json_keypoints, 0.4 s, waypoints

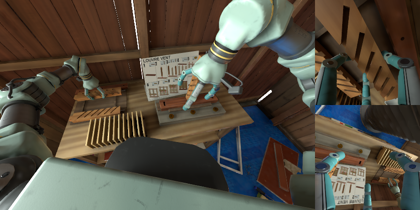R 385 -66 340, 0 20 -98, -20 96 20, 117, tips 0 -67 147, 57 33 147, -57 33 147. L 540 516 73, 0 0 -100, 93 36 0, 71, tips 0 45 149, 35 -25 148, -35 -25 148. Base. Camera 101 16 628, 60 10 -80, 16 -99 0
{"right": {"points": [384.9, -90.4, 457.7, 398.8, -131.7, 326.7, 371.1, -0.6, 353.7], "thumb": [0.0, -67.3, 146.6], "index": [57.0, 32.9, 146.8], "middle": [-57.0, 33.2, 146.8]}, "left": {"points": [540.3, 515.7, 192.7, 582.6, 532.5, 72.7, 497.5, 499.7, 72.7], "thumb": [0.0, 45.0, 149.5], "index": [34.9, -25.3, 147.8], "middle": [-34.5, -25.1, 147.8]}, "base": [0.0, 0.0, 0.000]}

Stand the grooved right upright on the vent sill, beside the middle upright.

{"right": {"points": [392.1, -137.3, 438.0, 424.6, -110.9, 311.0, 359.0, -29.8, 365.8], "thumb": [0.0, -62.9, 146.7], "index": [48.4, 28.0, 146.9], "middle": [-48.4, 28.2, 146.9]}, "left": {"points": [506.6, 422.7, 247.8, 541.8, 436.5, 127.7, 470.8, 409.1, 127.9], "thumb": [0.0, 22.0, 145.3], "index": [28.8, -11.2, 145.7], "middle": [-29.2, -12.1, 145.9]}, "base": [0.0, -0.2, 0.000]}
